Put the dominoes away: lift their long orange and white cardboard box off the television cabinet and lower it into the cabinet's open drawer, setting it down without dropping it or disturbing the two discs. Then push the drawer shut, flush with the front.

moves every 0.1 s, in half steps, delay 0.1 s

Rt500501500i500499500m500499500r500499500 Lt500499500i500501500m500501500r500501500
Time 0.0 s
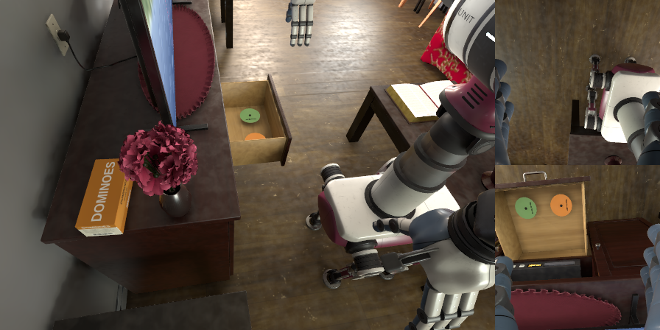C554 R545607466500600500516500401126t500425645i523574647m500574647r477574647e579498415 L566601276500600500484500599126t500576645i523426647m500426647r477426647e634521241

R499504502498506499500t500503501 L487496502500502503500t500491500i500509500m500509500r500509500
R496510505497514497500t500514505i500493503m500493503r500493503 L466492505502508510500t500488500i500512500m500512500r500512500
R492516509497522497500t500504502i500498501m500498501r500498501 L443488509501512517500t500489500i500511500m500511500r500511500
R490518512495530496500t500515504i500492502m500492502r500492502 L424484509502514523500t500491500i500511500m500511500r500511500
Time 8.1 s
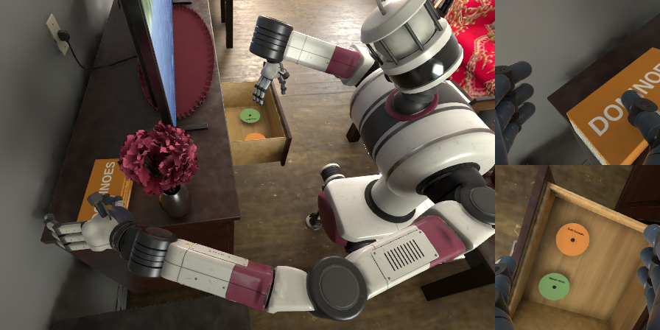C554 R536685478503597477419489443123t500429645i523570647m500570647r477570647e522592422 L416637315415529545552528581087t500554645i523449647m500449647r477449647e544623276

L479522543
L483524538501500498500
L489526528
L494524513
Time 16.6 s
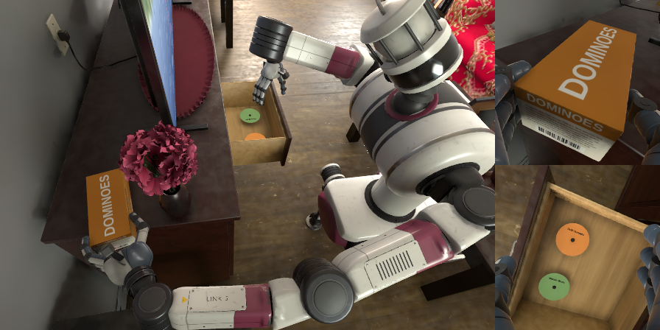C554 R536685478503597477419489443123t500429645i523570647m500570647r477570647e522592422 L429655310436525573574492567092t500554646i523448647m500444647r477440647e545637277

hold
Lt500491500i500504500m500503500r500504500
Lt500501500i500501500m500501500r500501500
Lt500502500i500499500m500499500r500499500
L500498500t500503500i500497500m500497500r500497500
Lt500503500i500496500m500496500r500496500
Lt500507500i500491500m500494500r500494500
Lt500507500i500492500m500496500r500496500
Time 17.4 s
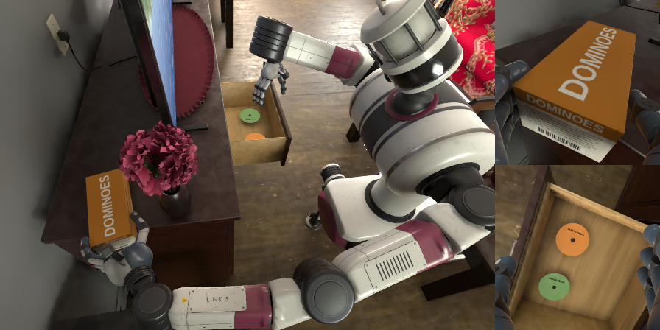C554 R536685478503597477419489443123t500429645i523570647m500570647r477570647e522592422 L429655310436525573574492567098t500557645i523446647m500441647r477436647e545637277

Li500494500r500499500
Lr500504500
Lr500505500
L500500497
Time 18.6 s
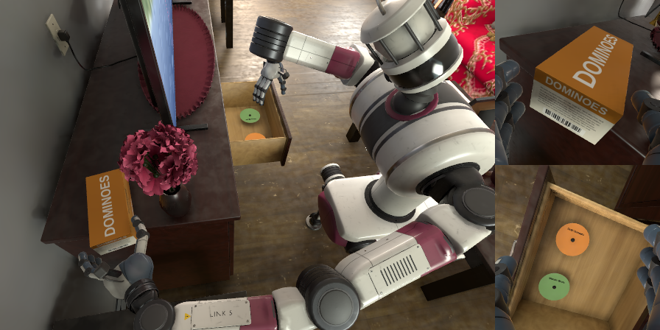C554 R536685478503597477419489443123t500429645i523570647m500570647r477570647e522592422 L432654304437522574569472567109t500565645i523438647m500437647r477438647e547637274

L505502491531492476500
L505502494531494476500
L504504495531494476500
L501506496531492476500
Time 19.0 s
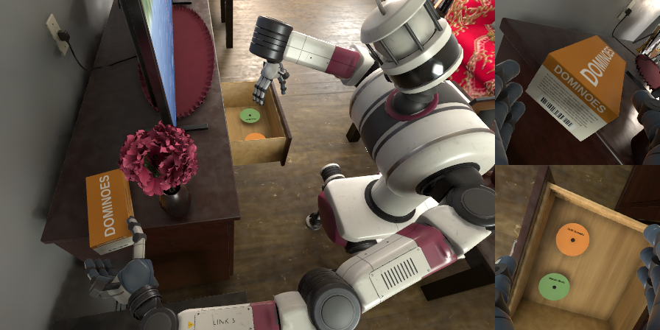C554 R536685478503597477419489443123t500429645i523570647m500570647r477570647e522592422 L433654302436516575558445561109t500565645i523438647m500437647r477438647e548639272

L501506496531492476500
L500504497531492476500e505504494
L500506497531492476500
L500506494531492476500
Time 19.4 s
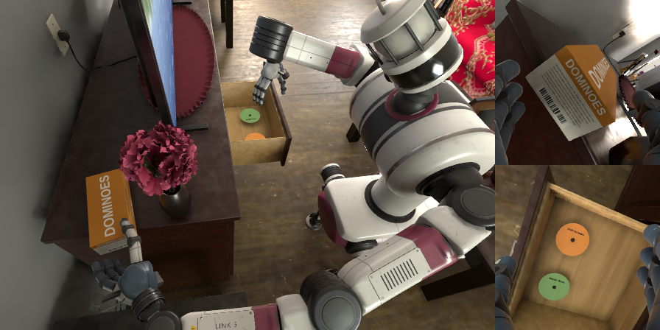C554 R536685478503597477419489443123t500429645i523570647m500570647r477570647e522592422 L433655302434510574543424549109t500565645i523438647m500437647r477438647e549641272

L500508494531492476500
L498506496531494476500
L500504494531494476500
L498506496531492476500
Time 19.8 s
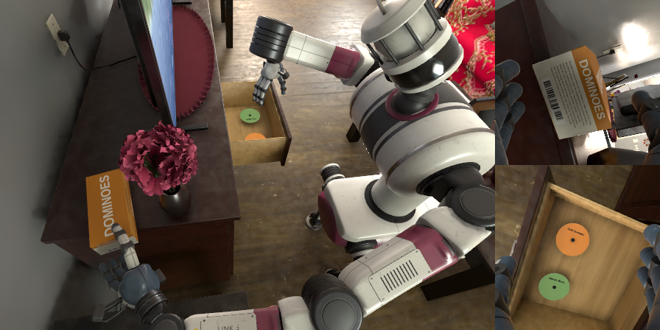C554 R536685478503597477419489443123t500429645i523570647m500570647r477570647e522592422 L433656300432505573526408531109t500565645i523438647m500437647r477438647e550643271

L500510494531492476500
L500508494531492476500
L498508493531492476500
L500508494524494481500
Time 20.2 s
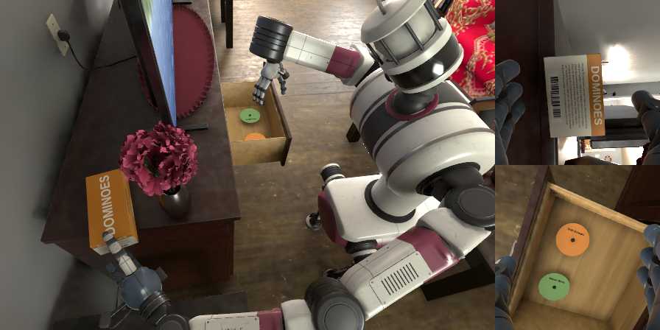C554 R536685478503597477419489443123t500429645i523570647m500570647r477570647e522592422 L432658299428501569507401510109t500565645i523438647m500437647r477438647e552646270

L500504497512498489500
hold
hold
hold
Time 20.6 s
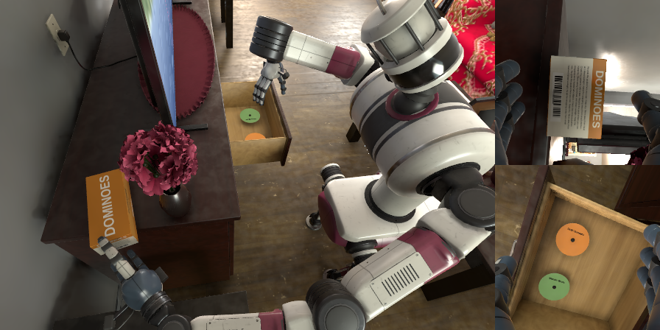C554 R536685478503597477419489443123t500429645i523570647m500570647r477570647e522592422 L432658299427501568500400501109t500565645i523438647m500437647r477438647e553647269

L497500503t500496500i500503500m500503500r500503500
L495500509t500495500i500504500m500504500r500504500
L493500515503498500500i500504500
L492500519i500504500m500504500r500504500
L493500520t500498500i500504500m500504500r500504500
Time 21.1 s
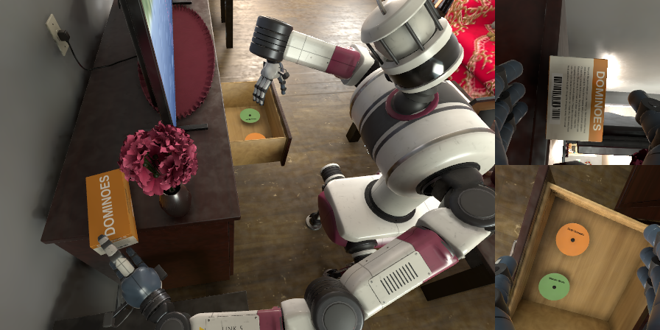C554 R536685478503597477419489443123t500429645i523570647m500570647r477570647e522592422 L431658300427500568500400501102t500561645i523441647m500441647r477441647e552648270

L492498519i500504500m500504500r500504500
L491500516t500498500i500504500m500504500r500504500
L493500515t500497500i500504500m500504500r500504500
L495500512i500504500m500504500r500504500
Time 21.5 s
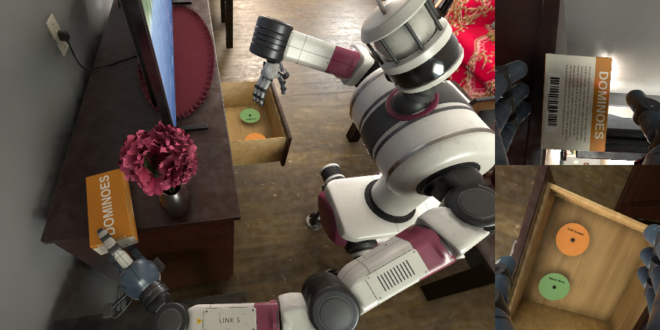C554 R536685478503597477419489443123t500429645i523570647m500570647r477570647e522592422 L430658304426500568500400500096t500559646i523445647m500445647r477445647e551647273

L496500507t500496500i500504500m500504500r500504500
L498500506i500505500m500504500r500504500
Lt500496500i500505500m500504500r500504500
Lt500496500i500505500m500504500r500505500
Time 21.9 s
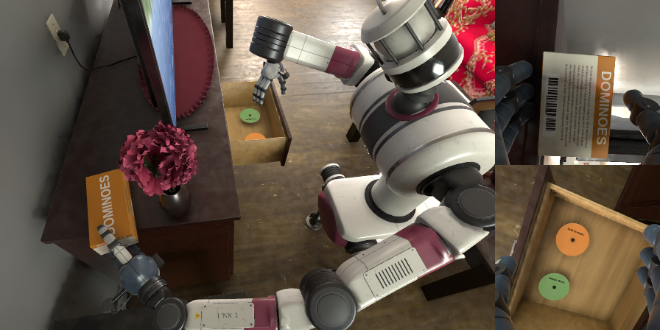C554 R536685478503597477419489443123t500429645i523570647m500570647r477570647e522592422 L429658306426500568500400500088t500555645i523450647m500449647r477450647e550647274

Lt500496500i500505500m500505500r500505500
Lt500496500i500505500m500505500r500505500
Lt500496500i500505500m500505500r500505500
Lt500496500i500505500m500505500r500505500
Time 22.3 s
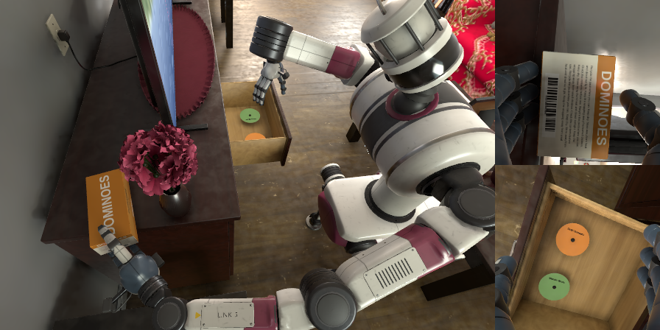C554 R536685478503597477419489443123t500429645i523570647m500570647r477570647e522592422 L429658306426500568500400500079t500552645i523456647m500454647r477455647e550647274

Lt500495500i500505500m500505500r500505500
Li500505500m500505500r500505500
Lt500496500i500505500m500505500r500505500
Lt500496500i500500499m500505500r500505500
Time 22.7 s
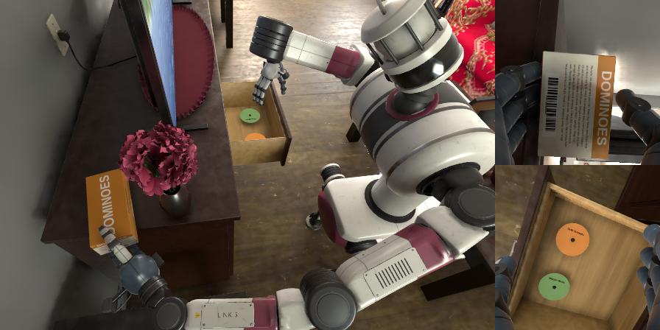C554 R536685478503597477419489443123t500429645i523570647m500570647r477570647e522592422 L429658306426500568500400500070t500547645i523461647m500460647r477460647e550647274

Lt500496500i500499500m500505500r500500499
Lt500496500i500499500m500500499r500499500
Lt500496500m500499500
Lt500496500
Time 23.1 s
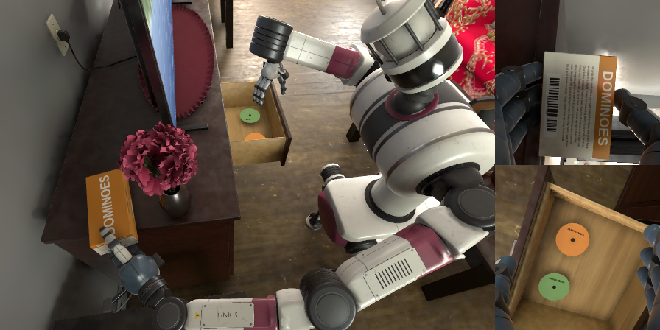C554 R536685478503597477419489443123t500429645i523570647m500570647r477570647e522592422 L429659306426500568500400500064t500543645i523461647m500462647r477461646e550647274

Lt500495500
Lt500495500
Lt500495500
Lt500495500
Lt500494499i500504500m500504500r500504500
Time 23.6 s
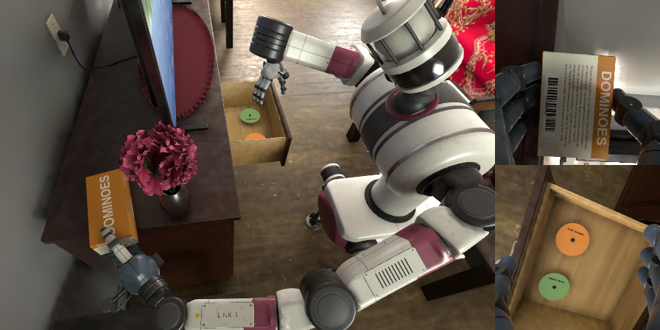C554 R536685478503597477419489443123t500429645i523570647m500570647r477570647e522592422 L429658306426500568500400500059t500537646i523460647m500460647r477460647e550647274

Lt500483496i500510499m500510499r500510499
Lt500472491i500516497m500516497r500516497
Lt500470490i500517497m500517497r500517497
Lt500469490i500518497m500518497r500518497
Lm500518497
Li500518497
hold
L500496500
L500492500
L501484498
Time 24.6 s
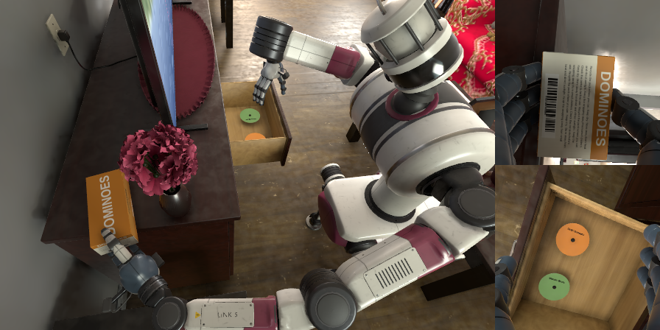C554 R536685478503597477419489443123t500429645i523570647m500570647r477570647e522592422 L429658306426500568500400501055t500535645i523462646m500462647r477462646e550647274

L501476498
L503472497
L504470495
L505472491
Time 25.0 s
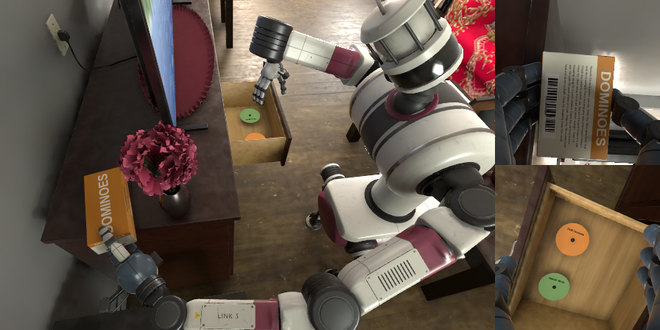C554 R536685478503597477419489443123t500429645i523570647m500570647r477570647e522592422 L429654306426501568500400501055t500535645i523462646m500462647r477462646e551646272

L506476490
L504486495504500501500
L501494498
hold
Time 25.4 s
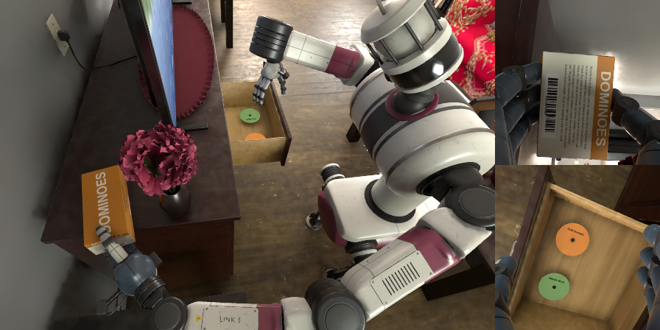C554 R536685478503597477419489443123t500429645i523570647m500570647r477570647e522592422 L430650304426501568500400501055t500535645i523462646m500462647r477462646e552645269

hold
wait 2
L510494482504502501500
L520492462504504501500
L531488439503506500500
